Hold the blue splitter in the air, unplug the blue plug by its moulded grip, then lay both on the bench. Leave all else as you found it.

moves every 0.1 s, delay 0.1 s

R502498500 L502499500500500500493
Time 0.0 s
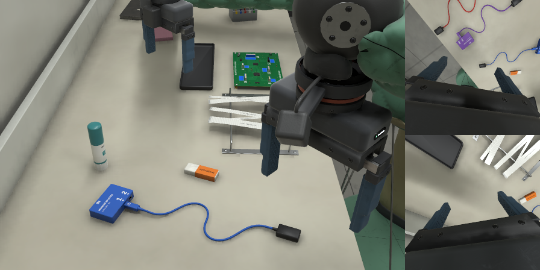C536 R480607461500600500568500427110e477605575 L528587340500600500432500573110e643581321

R500497496500497500500e498498494 L500499501500501501500
R498496489499492500500e497492491 L498499503499502502487e496497502
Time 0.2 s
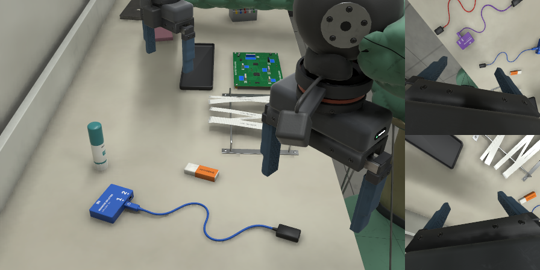C536 R480607461500600500568500427110e477605575 L528587340500600500432500573103e643581321

R496495481499486500500e495486485 L497500505499504503500e500493501
R494494473498480500500e494482479 L495501507498506505493e499494501
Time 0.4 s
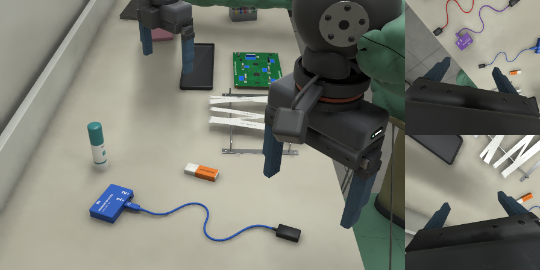C536 R479606458500600499574499433110e476602574 L527587341499600499434500575097e643581321

R493492466498475500500e493478474 L492501509498508507500e499492501
R493492464498473500497e493477472 L490503511498509508493e500491501
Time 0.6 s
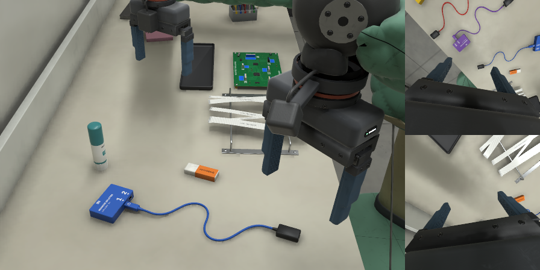C536 R478605451501600498584498446110e475598570 L526588342494600498438498578090e644579321

R492491465497473500500e495476472 L489502512497510508500e499494501
R492491465497473500496e495480471 L488503514497511509494e496502501
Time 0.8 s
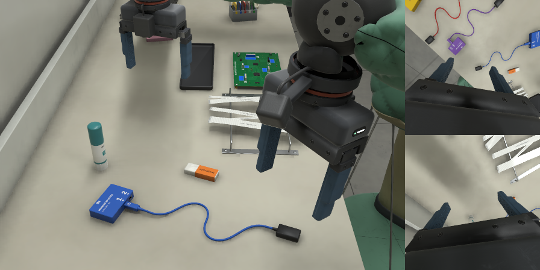C536 R476604443502600497594497465107e474592565 L523589345488599497444496583083e646576320

R492492465497473500500e495490467 L487503515497511510500
R492493464497473500500e495498462 L488503515497511510493
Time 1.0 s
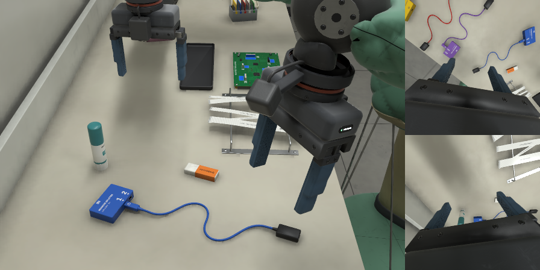C536 R474602436503600496599496485106e473587559 L520590348482598495451495587077e646575320

R491492463497473500500 L487503515497511509500
R492492463497473500500 L487503515497512509493
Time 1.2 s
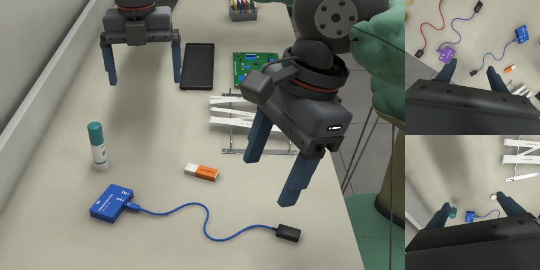C536 R471601428505600494600496506106e472586552 L517591351474596495459494591070e646577320

R492492465498473500497e499492462 L487503515497512510500
R492492465498473501500e500485462 L488502516496511510494
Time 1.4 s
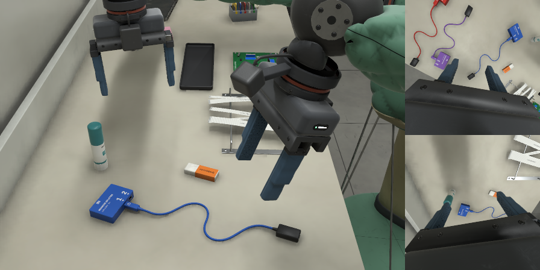C536 R469600420507600494596495526103e471586544 L513592354467594495468494595063e646579320

R493492465497474501500e501489463 L488502515497511509500
R493495464497473500500 L488501515497511509493
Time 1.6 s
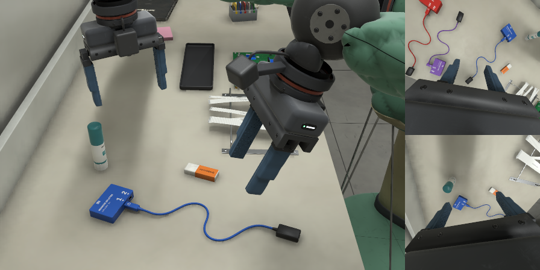C536 R467598412507600494589496545103e471582537 L510592358460592495476495597057e645581320

R491501464497472500500 L488504514497511509500
R491505464497473500500 L489502513497510509493
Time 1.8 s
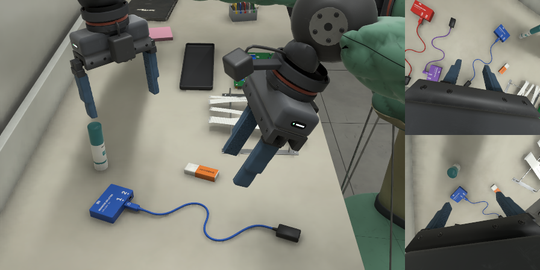C536 R465598404509599494578497563103e472581530 L508593361454589497485496599050e645583320

R492516466498474500500 L491502512498509507500
R493527468498475500497 L493500510498507506494
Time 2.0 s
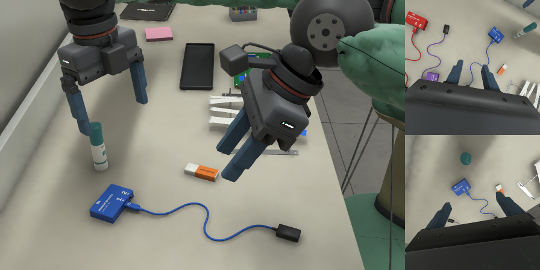C536 R463600396511599494563498577103e472582522 L505595364449586499492497600043e644586320

R495532475498480501500e504516473 L494500509498506505500
R497533483498487501500e502515480 L495500508499505505493
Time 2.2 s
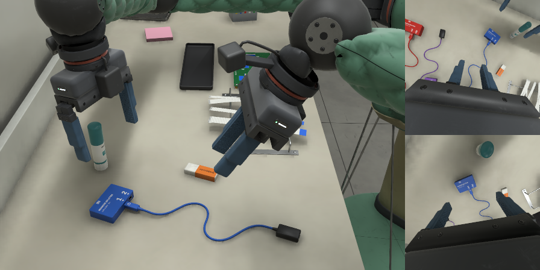C536 R461607389513599495548498588102e473585515 L503595366445584500498499600037e644587320

R498526491499492500500 L497499506499504504500
R500518494499495500500 L498498504499503503500
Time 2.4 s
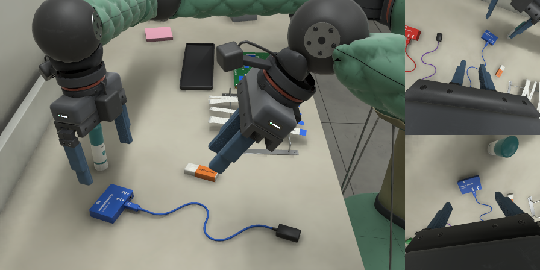C536 R460614386513599495541499591100e473587512 L502595367443582501501499600030e644588320

R501511497 L499501503
hold
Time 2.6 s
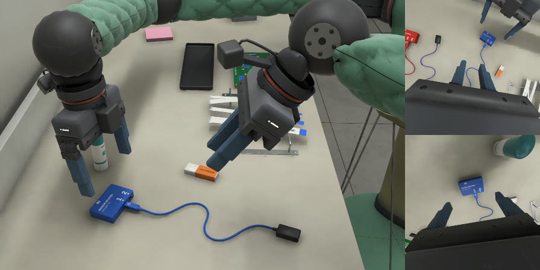C536 R460618385513599495538500592100e473589511 L501595368441581502503500600030e644588320

hold
hold
R501498500500499500500 L502498500
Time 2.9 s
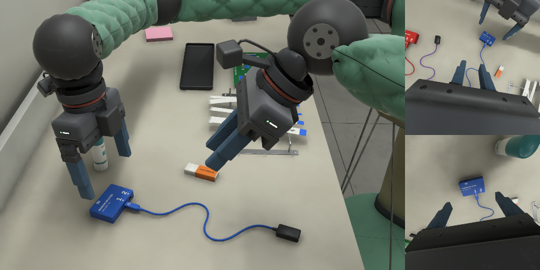C536 R460618385513599495538500592100e473590510 L501595368441581502503500600030e644588320

hold
L503497500
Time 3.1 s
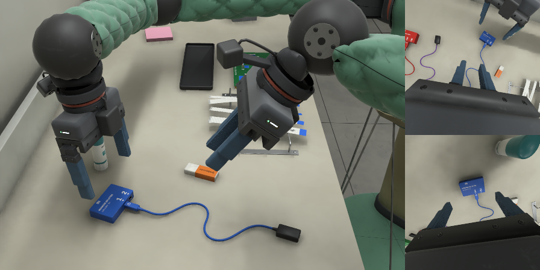C536 R460618385513599495537500593100e473590510 L501595368441581502503500600030e644588320

hold
hold
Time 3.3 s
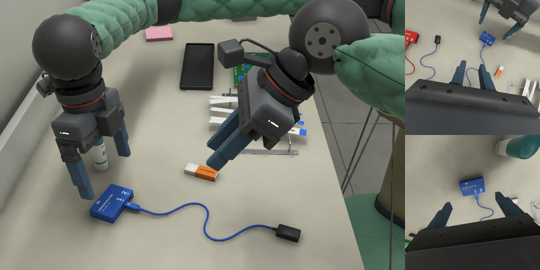C536 R460618385513599495537500593100e473590510 L501595368441581502503500600030e644588320

hold
R501506501500501501496
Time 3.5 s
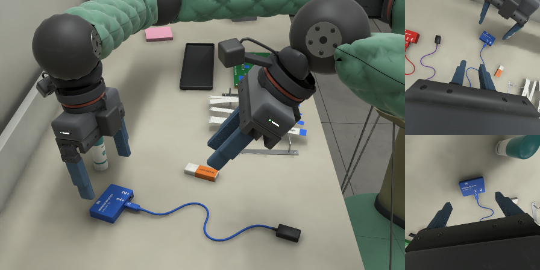C536 R460618385513599495537500593100e473590510 L501595368441581502503500600030e644588320

R500514502500501501493
R499522503
